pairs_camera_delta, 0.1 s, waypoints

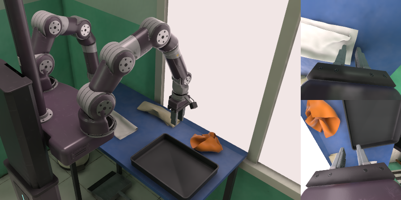R 121 89 1412, -3 82 57, -69 40 -61, 36. L -271 56 1688, 2 83 55, -71 -37 60, 30. Base. Camera 1041, 1 -82 -58

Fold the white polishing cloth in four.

R: position x=+25 y=+1 z=-10 rotation rx=+0.3 ry=+0.5 rz=-0.6 | L: position x=+0 y=+2 z=+2 rotation rx=+0.7 ry=-0.4 rz=+0.5 grip=+1 | base forward=+0 left=+0 turn_left=+0.0
